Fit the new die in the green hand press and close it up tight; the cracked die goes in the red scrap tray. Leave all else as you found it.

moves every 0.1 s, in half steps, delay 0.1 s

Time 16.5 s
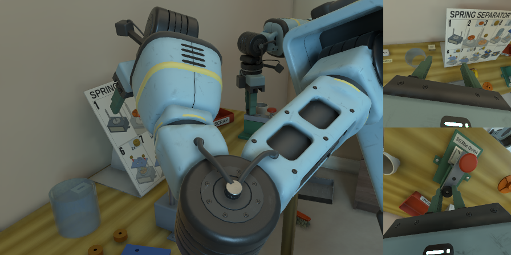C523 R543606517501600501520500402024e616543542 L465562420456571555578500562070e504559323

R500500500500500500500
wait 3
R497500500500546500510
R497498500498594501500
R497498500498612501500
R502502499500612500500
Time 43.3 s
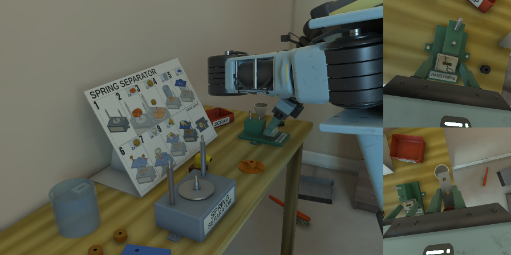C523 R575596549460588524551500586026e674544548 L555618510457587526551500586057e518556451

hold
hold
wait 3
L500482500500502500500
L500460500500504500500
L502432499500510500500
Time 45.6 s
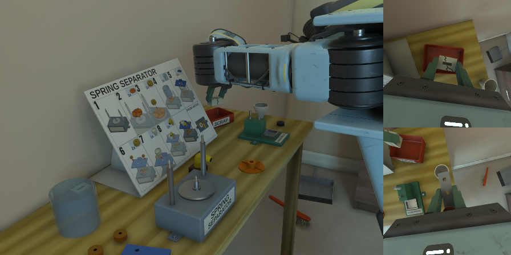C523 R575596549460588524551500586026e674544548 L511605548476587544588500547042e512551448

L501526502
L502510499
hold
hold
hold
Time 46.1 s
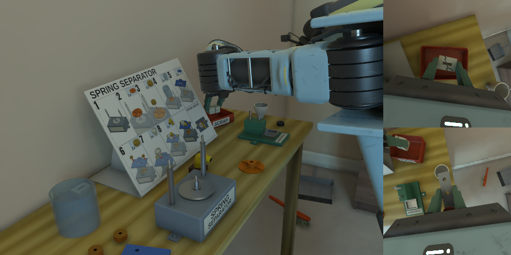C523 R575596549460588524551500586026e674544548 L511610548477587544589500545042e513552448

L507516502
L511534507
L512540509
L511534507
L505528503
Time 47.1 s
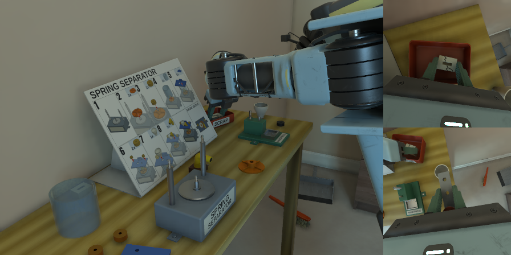C523 R575596549460588524551500586026e674544548 L513621550477587545589500545053e518558450

hold
hold
hold
hold
L500476500
L503452498498502501500
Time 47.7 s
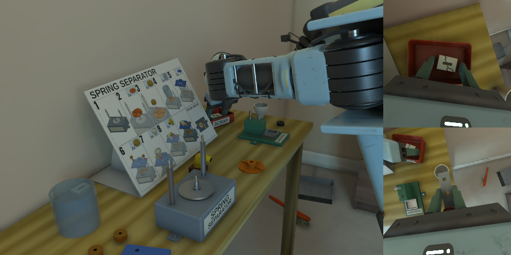C523 R575596549460588524551500586026e674544548 L513619550478587545589500545060e517557450

L512430486497512505500
L523424472493524511500e462446484
L526418462491530515500
L528422455490532516500
L522432440488534517500
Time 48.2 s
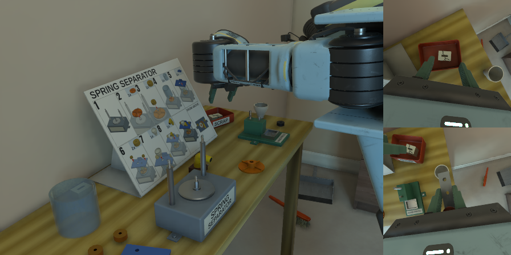C523 R575596549460588524551500586026e674543548 L519599542478587544596511526060e508544445

L510442429487534515500
L499456417488534514500
L489468412490534516500
L481476408490534516500
L477480409488534517520
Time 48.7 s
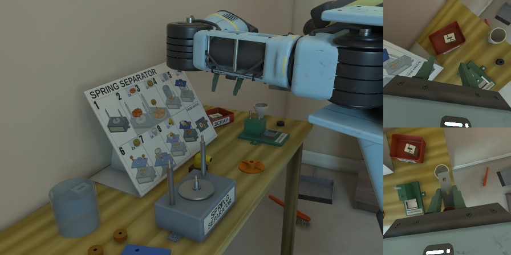C523 R575596549460588524551500586026e674544548 L518588521478588541596527494060e494534431

L473484410487534515500
L468488413485534514500e461472427
L462490416484532512500
L459492418483532511500
L456494420483534511500
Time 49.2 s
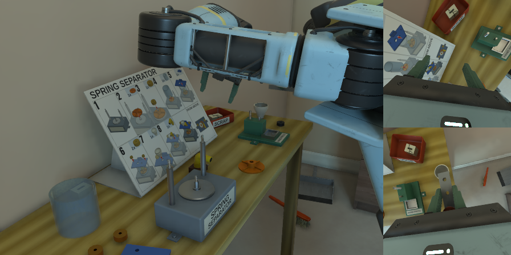C523 R575596549460588524551500586026e674544548 L510585498479591536585535461080e484528412

L452492423484534512500
L451492424484532512500
L451494424483532511500e486488427
L452494426484532512500e489486425
L454494424484532512500
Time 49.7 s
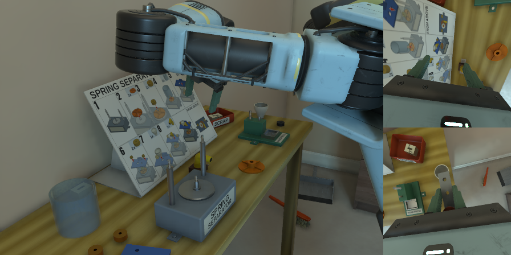C523 R575596549460588524551500586026e674543548 L497583477479594528565535433080e479525391

L452494423484534512500
L452494423483532511500
L451492424484532512500
L451494427484532512500
L448496427484532512500
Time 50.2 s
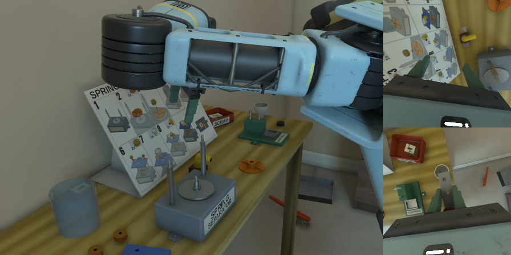C523 R575596549460588524551500586026e674543548 L484581457476595521538529412080e479526370

L446498428483534511500e511504433
L442498429485534510500e514506433
L437500430487534505500e517514434
L433506428487534500500e518520435
L429506431488536497500e518518445
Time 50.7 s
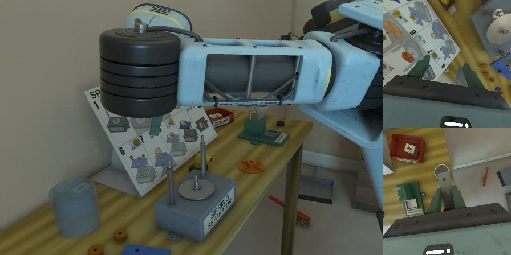C523 R575596549460588524551500586026e674543548 L468581437477596515506517402080e483530352

L424510435488536494500e515516458
L419514439488536494500e511512471
L416520451488536494500e503504490
L412526465489536496500
L409536485488536494500
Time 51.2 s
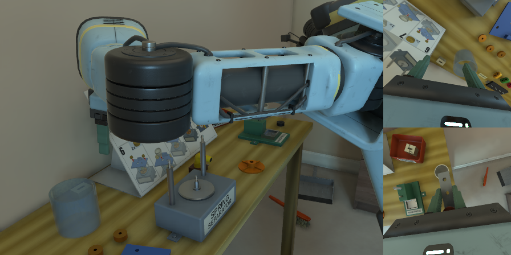C523 R575595549460588524551500586026e674543548 L446586422487599511474507404080e485532346

L410542502488536494500
L418542518491534495500
L431540526492530496500
L448532525493524498500
L468522520494516499500
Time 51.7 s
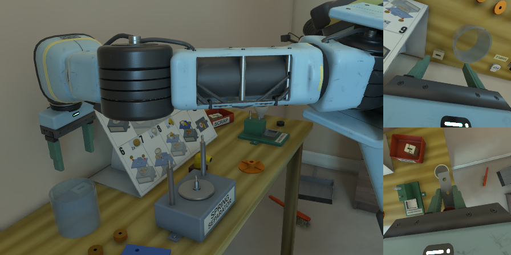C523 R575596549460588524551500586026e674544548 L426596425495600504448501414080e479534365

L484512512497508500500
hold
hold
hold
hold
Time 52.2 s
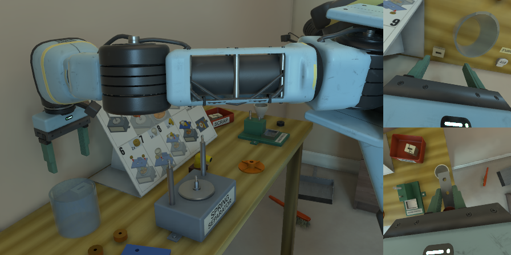C523 R575596549460588524551500586026e674544548 L424597426495600503445500416080e478534369

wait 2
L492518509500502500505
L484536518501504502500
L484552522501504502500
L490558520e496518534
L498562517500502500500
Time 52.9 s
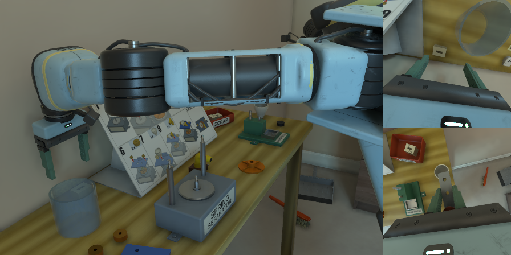C523 R575596549460588524551500586026e674544548 L421606430495600503443500418085e477538375

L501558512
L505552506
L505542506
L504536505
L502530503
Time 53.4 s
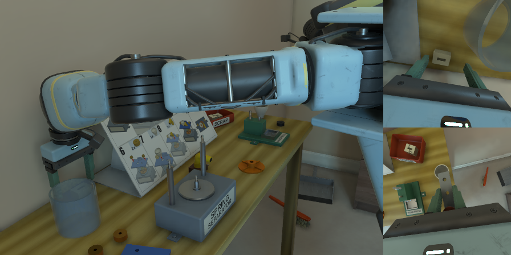C523 R575596549460588524551500586026e674543548 L422619433495600503443499418085e477544380

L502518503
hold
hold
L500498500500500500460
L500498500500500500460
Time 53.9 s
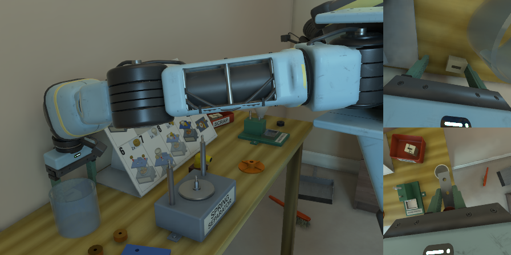C523 R575596549460588524551500586026e674543548 L422623433494600503443499418082e477545380

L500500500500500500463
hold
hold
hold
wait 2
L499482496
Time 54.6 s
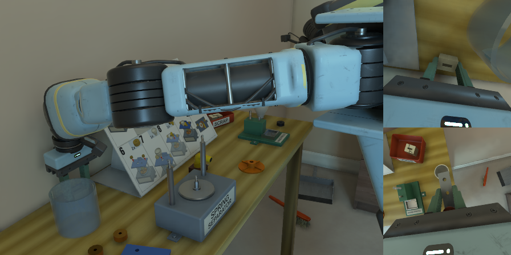C523 R575596549460588524551500586026e674543548 L422623433494600503443499418042e477545380

L498460494
L495442491
L495432487
L498414481
L507404477
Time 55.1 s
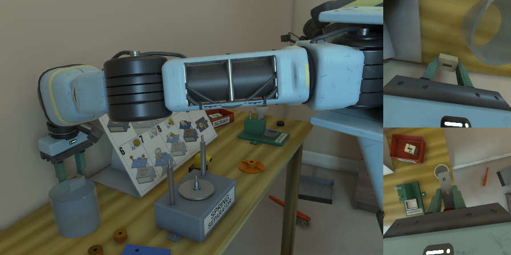C523 R575596549460588524551500586026e674543548 L421609431494600503443500418042e477538375

L531410468504500502500e510460431
L556426458508500507500e521468397
L577444452511500507500
L587456455511498507500
L593464470511498507500
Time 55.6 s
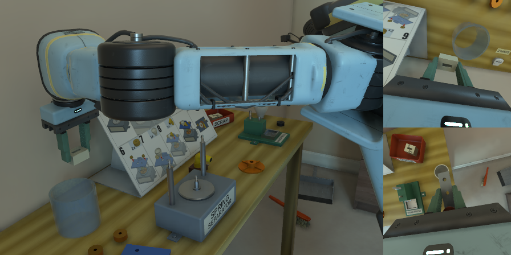C523 R575596549460588524551500586026e674544548 L434589421490599510443502418042e484532349

L599470491512500506500
L600478521512500506500
L593486547511498507500
L586494568511498507500
L580496577513500507500e483488534
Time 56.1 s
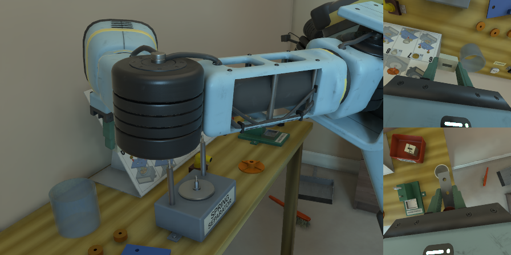C523 R575596549460588524551500586026e674544548 L459583426482596520444506417042e487534341

L576498578513500507500e479484544
L576498578512500506500e477482551
L577502579512500506500e475482562
L578504577512500506500e477480571
L581508574511500504500e476484582
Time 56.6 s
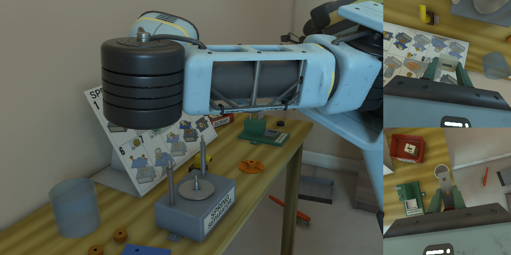C523 R575596549460588524551500586026e674544548 L480583447475592530444512418042e481529357

L582510573
L584512569502500496500
L586516565500500490500
L586520562499500488500
L588522561497500490500e505494608
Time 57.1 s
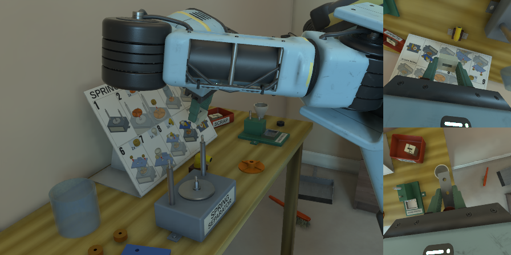C523 R575596549460588524551500586026e674544548 L502586466478592533444516419042e478527384

L588522561497500490500
L588522561497502490500
L588528558497502490500
L590524559498500491500
L588524561495500491500e539512599
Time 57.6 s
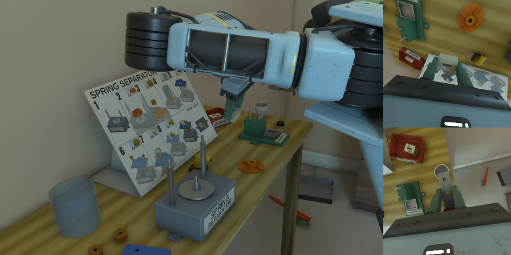C523 R575596549460588524551500586026e674543548 L526593483486594530445518418042e484529413

L584526562490500490500e548510597
L579530562483498491500
L576532562477498493500
L572538560472498494500
L566538558474498495500
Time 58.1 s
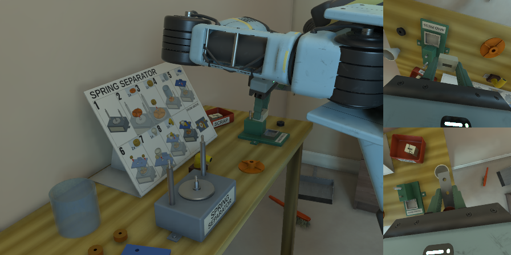C523 R575596549460588524551500586026e674543548 L548601500493599515448509415042e502535440

L546546546482498496500
L525552532492498499500
L505550516497500500500
L496538508500500500500
L495522504
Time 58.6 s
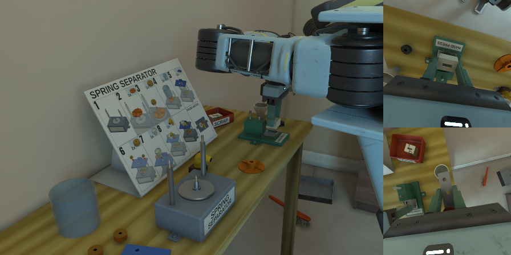C523 R575596549460588524551500586026e674543548 L556614509494600503449499414042e513543449

hold
R502498499
hold
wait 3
L497502500
L496504501501500502500
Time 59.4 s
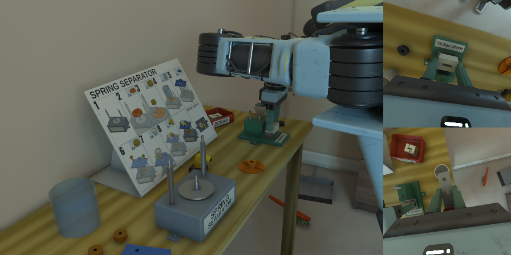C523 R575596549460588524551500586026e674543548 L555616510494600503449500414042e513544449

L495508504
L497510502
L498512501
L500510500
L500510500
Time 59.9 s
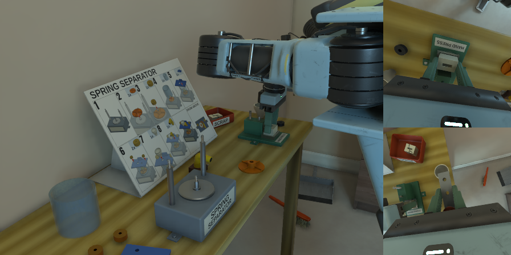C523 R575596549460588524551500586026e674543548 L555618510494600504449500414042e513545449

L500514500500500500520
L500512500
hold
hold
hold
hold
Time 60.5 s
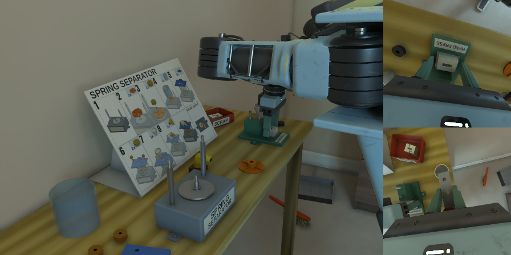C523 R575596549460588524551500586026e674543548 L555620510493600504449500414062e513546449

L500480500
L500456497501500502500
L499428496507504505500
R498498497 L496414488512510506500
R488498484 L478422469516512508500
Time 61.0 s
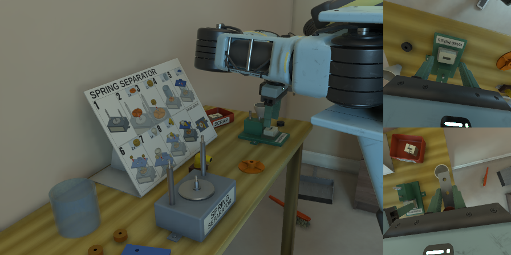C523 R575596549460588524551500586026e674543548 L555606509491599509446503416062e510538447

R477496467 L456442443516512510500
R461494447 L442460429516512510500
R446494431 L437468422516512508500
R441496422 L438474421516512508500e435468411
R440496420e405502505 L438476421516510508500
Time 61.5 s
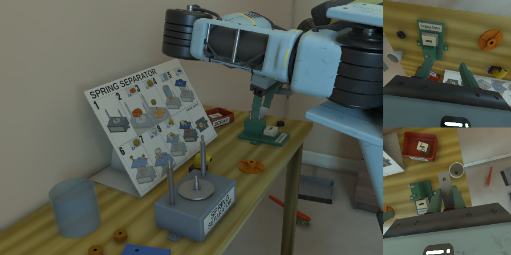C523 R565595536460588524551500586026e663545550 L542595493486596524437510423062e496529433

R440494420 L438476421515510509500
R440494420 L440474423515512509500
R449508431 L445476429515512509500
R461522447 L452480439513510507500
R479530470 L463484453509506505500
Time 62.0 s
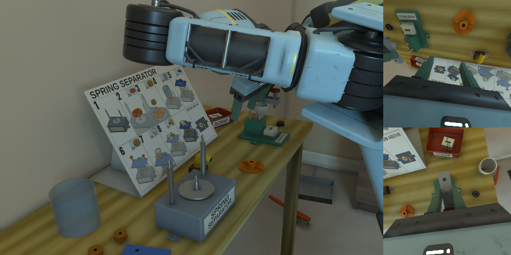C523 R550597515460588525552500586026e634548548 L525588471482590541428516433062e480525398

R493530491e489512496 L475490468505504503500
R500518500 L489494486
R502504499500498500500
R502498499 L500500500
hold
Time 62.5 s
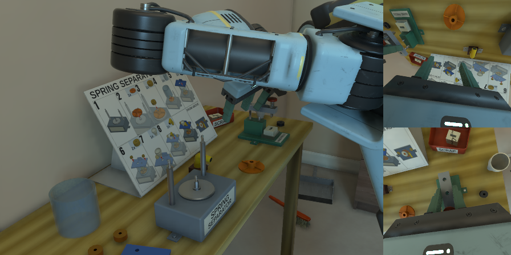C523 R549601514460588524551500586026e633550548 L522587467481588543426516434062e479525390

R500498500
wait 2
R500500500
R500502500
R500506500
R500508500
R502510499
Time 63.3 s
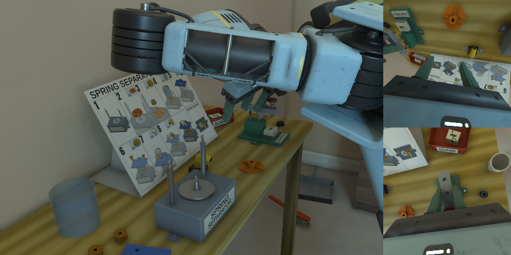C523 R549602514460588524551500586026e633551548 L522587467481588543426516434062e479525390

R502510499
R500510500
R500510500
R500510500
R502510499
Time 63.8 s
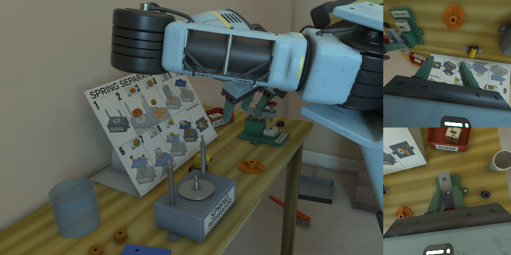C523 R549605514460588524551500586026e633553547 L522587467481588543426516434062e479525390

R502508499
R500510500
R500510500
R500510500
R500510500
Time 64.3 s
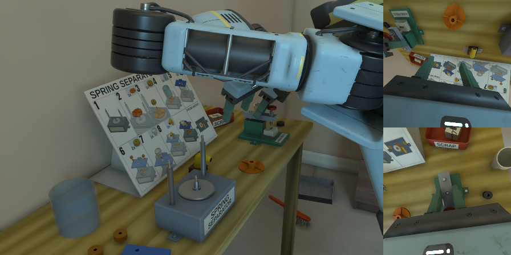C523 R549608514459588524551500586026e633555547 L522587467481588543426516434062e479525390

R500510500500500500523
hold
hold
hold
hold
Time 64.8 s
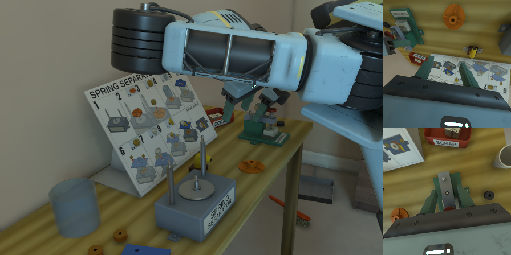C523 R548610514459588524551500586049e633555547 L522587467481588543426516434062e479525390

hold
R500480500
R500454500e499470506
R507428502497494492500e503448510
R516418510495486484500
R541442534493482478500
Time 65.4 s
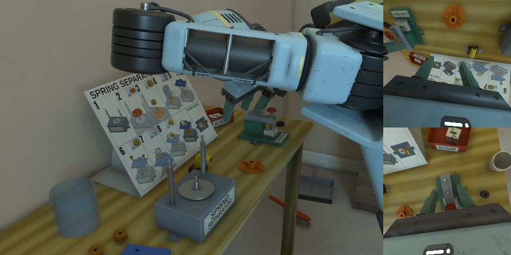C523 R550599514462590522548499588049e634546548 L522587467481588543426516434062e479525390

R567476560492480476500
R579506572490478475500
R575522571490478475500
R563552555492480473500
R548578539492480473500e520518500
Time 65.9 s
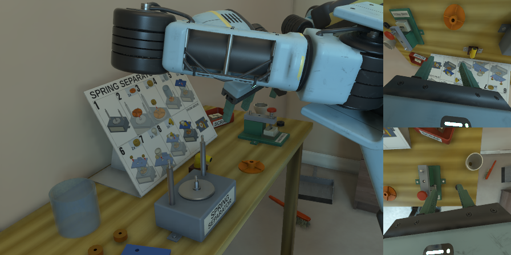C523 R567597530480598509530498595049e652544551 L522587467481588543426516434062e479525390

R529592521492480476500e493524498
R513586507494482479500
R504568499495486484500
R502546499497492490500
R502522499499496496500
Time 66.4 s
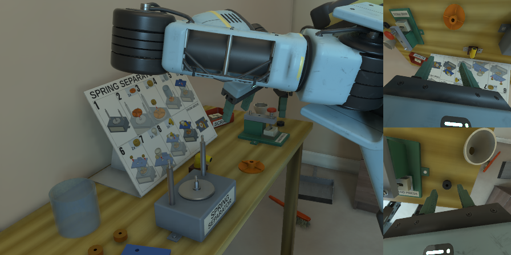C523 R572618534499600500514500599049e648551550 L522587467481588543426516434062e479525390

hold
R500502500
hold
hold
hold
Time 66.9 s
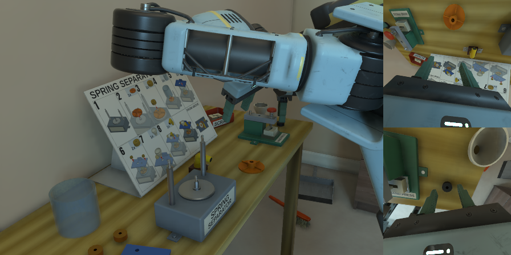C523 R572620534500600500513500599049e647551550 L522587467481588543426516434062e479525390

hold
R498510501
R497520502
R498526501
R497522500
hold
R500504500
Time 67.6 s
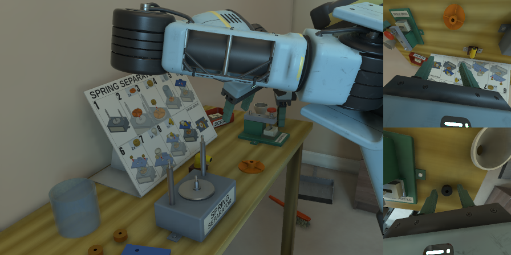C523 R572625534500600500513500599049e647554549 L522587467481588543426516434062e479525390

hold
R500500500500500500473
hold
hold
hold
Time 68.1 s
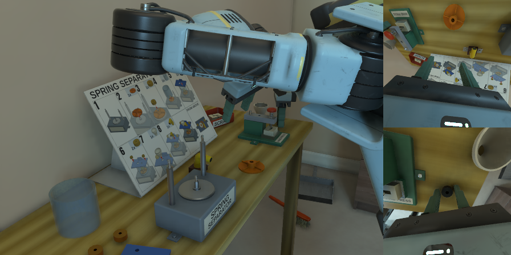C523 R572625534500600500513500599026e647554549 L522587467481588543426516434062e479525390

hold
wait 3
R500486500500494500500
R500468500499486498500
R500446500499476498500
R499430498500470500500
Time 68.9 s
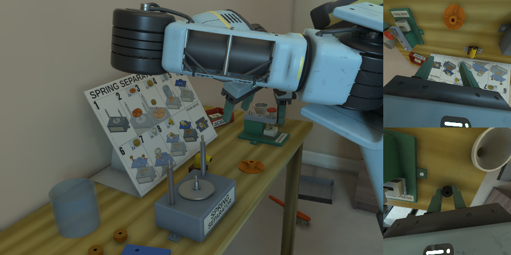C523 R572620534500600500506500600026e647551550 L522587467481588543426516434062e479525390

R495424497500468500500
R487424493500466500500e487460503
R471434482500464497500e467464500
R455450472500464497500e448474495
R440470466500464500500
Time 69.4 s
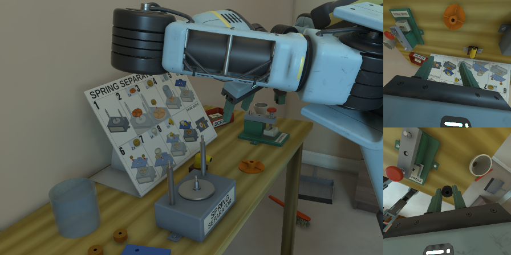C523 R568601531501600500475500597026e641542550 L522587467481588543426516434062e479525390

R433484463500466500500
R431496460500466500500
R432498462500466500500
R438500462500468500500
R447504468500472500500
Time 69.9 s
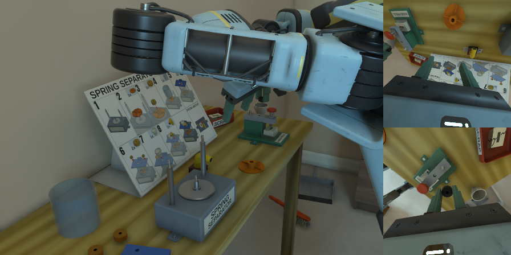C523 R550598521501600500445500584026e621541545 L522587467481588543426516434062e479525390

R464512480501478502500
R483518491500478503500
R493514498498448501500
R497506500500410500500
R500502500500390500500
